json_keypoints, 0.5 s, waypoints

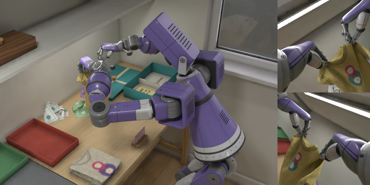R 658 -59 352, 48 30 -82, 69 45 57, 0, tips 15 38 125, 21 49 125, 5 47 126, -12 47 122. L 659 78 352, 56 -18 -81, -77 25 -59, 0, tips 15 -40 125, 21 -54 127, 2 -47 125, -12 -47 122. Base. Camera -459 1295 1281, 44 -70 -55, -85 -53 0
{"right": {"points": [600.2, -95.2, 451.3, 651.0, -63.9, 346.6, 664.8, -54.9, 357.9], "thumb": [15.2, 38.4, 125.4], "index": [20.8, 49.4, 125.3], "middle": [4.9, 46.8, 125.5], "ring": [-12.5, 46.7, 121.8]}, "left": {"points": [591.3, 100.1, 448.6, 651.2, 81.0, 345.9, 666.5, 75.9, 357.8], "thumb": [14.7, -40.0, 124.9], "index": [21.2, -53.6, 126.6], "middle": [2.2, -47.3, 125.0], "ring": [-12.3, -46.5, 121.9]}, "base": [0.0, 0.0, 0.000]}

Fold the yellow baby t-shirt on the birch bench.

{"right": {"points": [637.4, -105.3, 451.5, 673.3, -66.0, 343.4, 684.9, -53.4, 353.7], "thumb": [19.4, 74.3, 106.8], "index": [18.9, 29.1, 115.9], "middle": [5.0, 36.6, 119.5]}, "left": {"points": [615.2, 99.7, 446.9, 672.0, 81.2, 342.4, 687.7, 76.1, 353.7], "thumb": [19.6, -74.5, 107.8], "index": [18.9, -28.8, 115.1], "middle": [4.9, -38.4, 119.6]}, "base": [0.1, 0.0, 0.000]}
